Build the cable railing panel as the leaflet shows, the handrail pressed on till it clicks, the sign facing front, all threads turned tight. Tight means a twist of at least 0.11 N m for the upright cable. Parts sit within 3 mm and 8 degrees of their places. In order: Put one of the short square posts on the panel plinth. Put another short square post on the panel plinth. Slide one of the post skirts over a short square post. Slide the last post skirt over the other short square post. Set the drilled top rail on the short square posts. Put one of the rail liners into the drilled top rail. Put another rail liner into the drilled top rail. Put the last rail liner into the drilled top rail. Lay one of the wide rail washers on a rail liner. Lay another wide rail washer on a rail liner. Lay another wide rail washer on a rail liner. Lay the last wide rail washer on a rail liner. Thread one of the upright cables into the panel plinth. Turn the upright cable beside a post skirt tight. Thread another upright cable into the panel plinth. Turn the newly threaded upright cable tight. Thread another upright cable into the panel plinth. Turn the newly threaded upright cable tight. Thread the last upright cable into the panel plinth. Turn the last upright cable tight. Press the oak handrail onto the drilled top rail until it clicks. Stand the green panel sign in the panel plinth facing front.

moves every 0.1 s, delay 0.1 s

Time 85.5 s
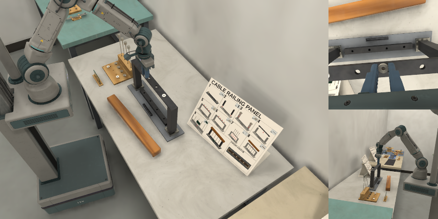C551 R472739500500600501448499585018e397638512

R525509482
R512505491
R504501497
R500500500500500500500
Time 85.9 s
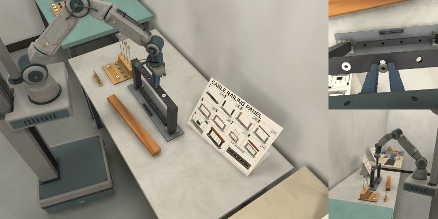C551 R483743492500600501448499585018e407646509

hold
hold
hold
R499502500
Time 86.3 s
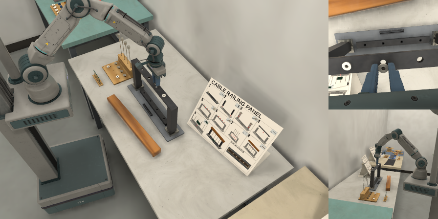C551 R483743492500600501448499585018e407646509

R500504500
R500505499
R500505500
R499505500
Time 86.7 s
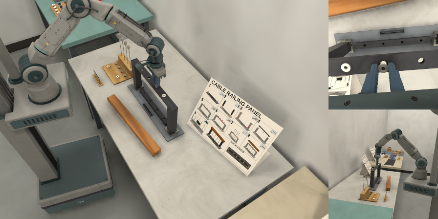C551 R483744491500600501448499585018e407646509

R499505500
R500505500
R500505500
R500505500
